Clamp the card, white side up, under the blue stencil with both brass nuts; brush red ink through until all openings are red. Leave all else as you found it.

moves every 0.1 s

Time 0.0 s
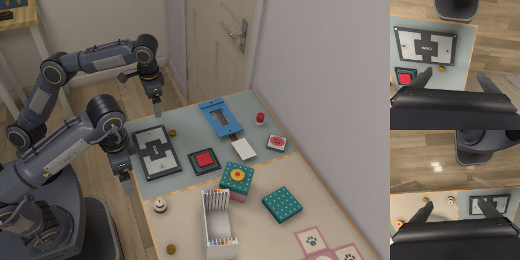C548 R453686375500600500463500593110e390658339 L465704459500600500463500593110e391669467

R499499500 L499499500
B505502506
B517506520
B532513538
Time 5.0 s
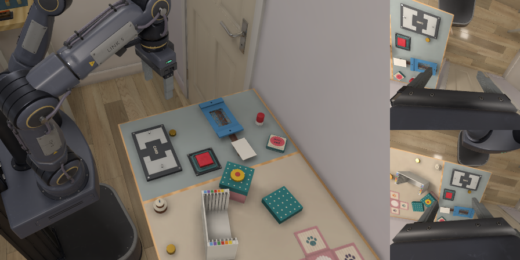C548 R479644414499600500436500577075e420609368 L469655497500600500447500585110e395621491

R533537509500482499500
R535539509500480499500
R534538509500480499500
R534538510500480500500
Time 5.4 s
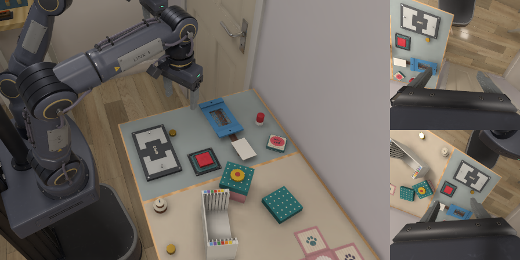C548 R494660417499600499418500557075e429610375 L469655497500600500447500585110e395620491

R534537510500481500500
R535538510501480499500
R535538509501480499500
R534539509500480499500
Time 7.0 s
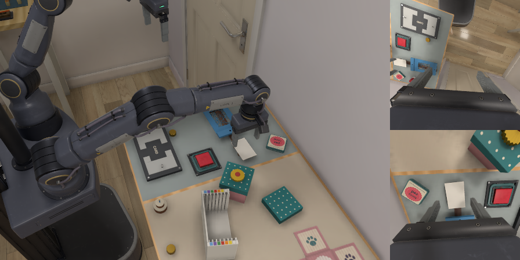C548 R545720430500600500408499460075e474646399 L469655497500600500447500585110e395620491

hold
hold
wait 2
R498498500
R497498500
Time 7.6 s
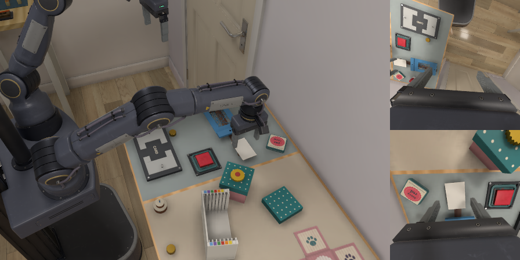C548 R545721430500600500409500459075e474647399 L469655497500600500447500585110e395620491

hold
R498498500
hold
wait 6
R498505500
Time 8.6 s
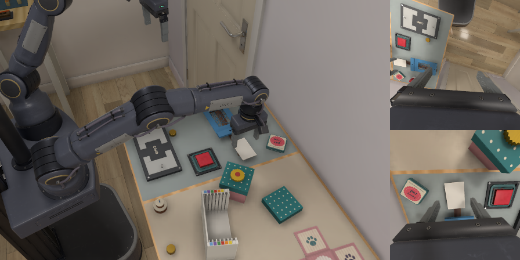C548 R544720430500600500409500459075e474646399 L469655497500600500447500585110e395620491

R498512499500499500500
R498517498
R499516499
R498515500
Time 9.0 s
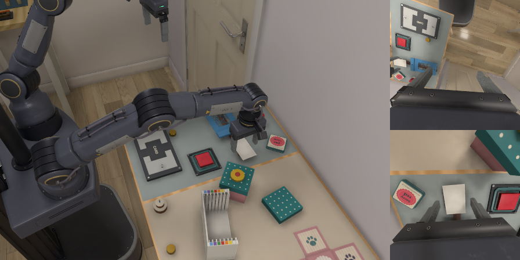C548 R544727430500600500409500459075e475648398 L469655497500600500447500585110e395620491

R499512500
hold
R499502500
hold
R498499500500500500477
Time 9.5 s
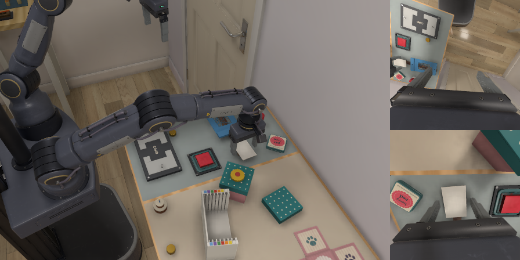C548 R544730430500600500409500459075e475649398 L469655497500600500447500585110e395620491

hold
hold
hold
hold
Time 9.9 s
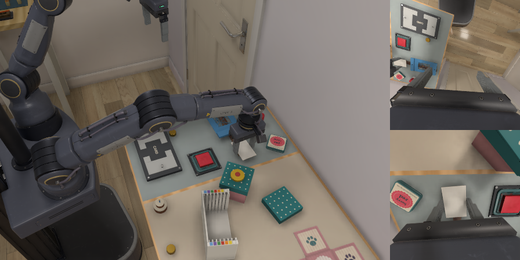C548 R544730430500600500409500459054e475649398 L469655497500600500447500585110e395620491

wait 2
R499498500500500499497
hold
R498499500500500500500
hold
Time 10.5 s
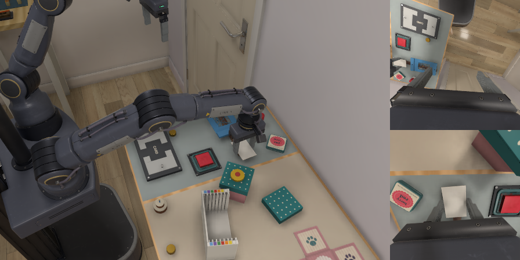C548 R544730430500600500409500459054e475649398 L469655497500600500447500585110e395620491

R499499501
hold
hold
R498493500
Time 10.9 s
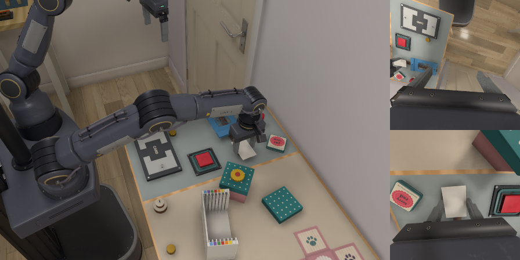C548 R544730430500600500409500459054e475649398 L469655497500600500447500585110e395620491

R498485500
R493472500
R486466500500501500500
R469472500
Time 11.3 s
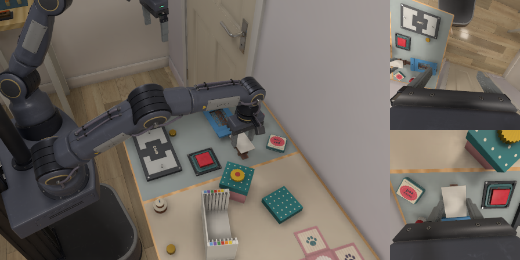C548 R541719430500600500409500459054e472643397 L469655497500600500447500585110e395620491

R453485500500502500500
R443493500
R442496499500501500500
R441498500500501500500
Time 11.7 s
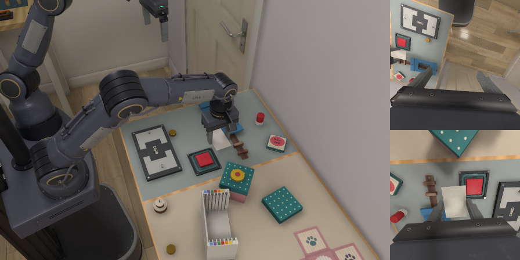C548 R518716430501600500408501461054e460627391 L469655497500600500447500584110e395620491

R441499500
R441500500500501501500
R442500500500501501500
R443500500500502501500
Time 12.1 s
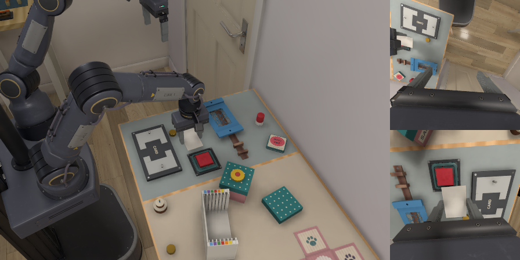C548 R495717430501600500407501462054e447617385 L469655497500600500447500585110e395620491

R443500500
R441502500
R444506500500501500500
R455515500
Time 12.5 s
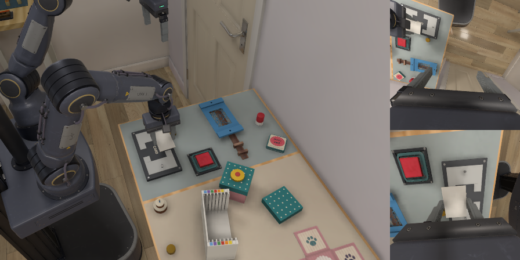C548 R473719430501600500407501464054e437612380 L469655497500600500447500585110e395620491

R470524500500501501500
R484525500500501501500
R493519500
R498509500
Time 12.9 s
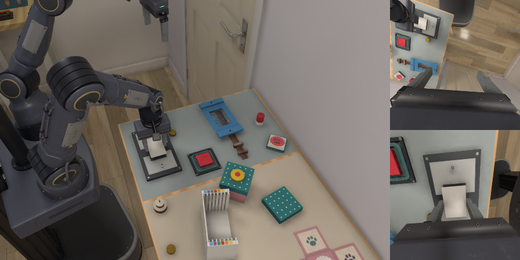C548 R467728431500600500406500465054e438613383 L469655497500600500447500585110e395621491

hold
hold
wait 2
R500499500
R500500500
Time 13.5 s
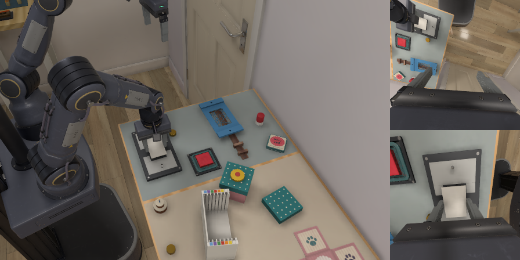C548 R467728430500600500406500465054e439613383 L469655497500600500447500585110e395620491

hold
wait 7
R498501499
R497502498
R497503498
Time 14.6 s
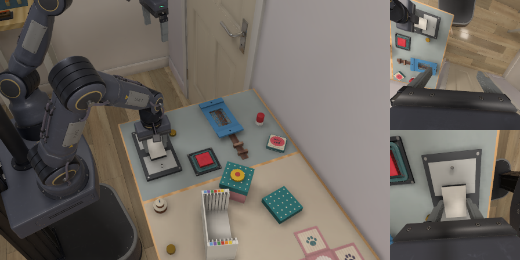C548 R467729430500600500406500465054e439613383 L469655497500600500447500585110e395620491

R499503499
R499503499
R499503500
R499502500
